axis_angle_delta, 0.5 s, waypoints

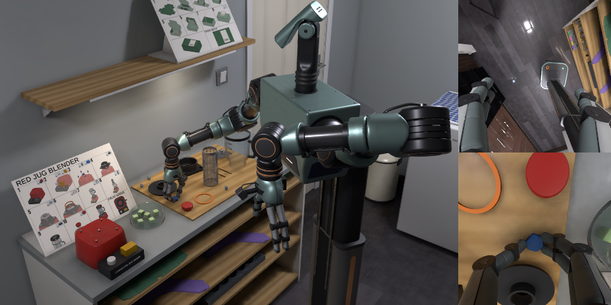R 355 -541 27, 0 0 -100, 86 51 0, 22, tips 0 -21 145, 12 18 146, -12 17 146. L 314 326 445, 0 0 -100, 0 -100 0, 126, tips 0 75 145, 12 -74 147, -12 -74 147. Base. Camera 724 1210 1158, -30 -84 -46, -94 34 -2

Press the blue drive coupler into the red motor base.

right position: 1.2 1.5 3.3; rotation: 0.14 0.06 -0.99 0.6; gripper: 0.6; thumb: 0.0 0.5 -0.1; index: 0.0 -0.4 -0.1; middle: 0.0 -0.2 0.0
left position: 0.0 0.0 0.0
base: 0.0 0.0 0.0
